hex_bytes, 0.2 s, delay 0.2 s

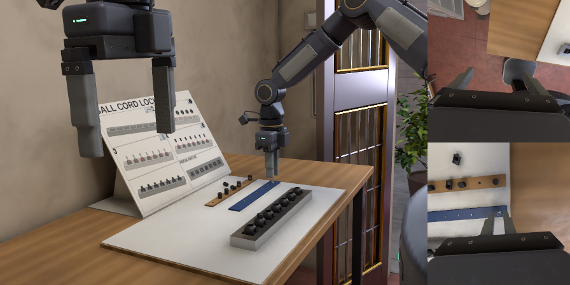R 146 323 1119, 0 100 0, 53 0 85, 19. L -86 71 418, 0 100 0, 45 0 89, 110. Camera 369, -1 20 98, 100 5 0

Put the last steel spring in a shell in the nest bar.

800800818800800800D2B800800800800800800000
